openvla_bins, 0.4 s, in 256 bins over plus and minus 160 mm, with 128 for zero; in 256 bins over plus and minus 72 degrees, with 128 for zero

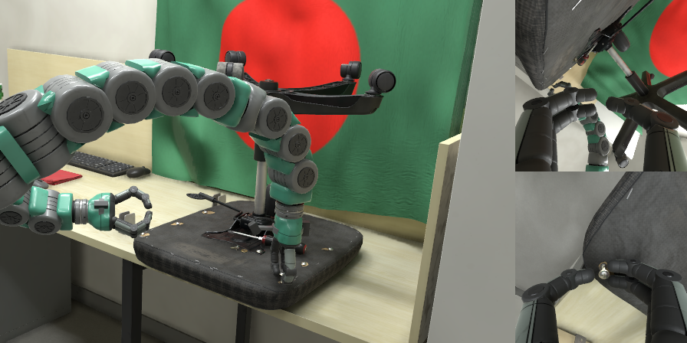R 55 232 1201, -7 97 25, -17 -26 95, 15, tips 0 -17 129, 12 16 131, -12 16 131. L -253 95 1336, 97 1 23, -11 -86 50, 11, tips 0 15 130, 12 -13 131, -12 -14 131. Camera 591, 7 -97 -25

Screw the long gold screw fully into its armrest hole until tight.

129 128 129 134 45 106 31 128 128 128 128 128 128 128 128 128 128 128 128 128 128 128 22 128 128 128 128 128 128 128 128 128
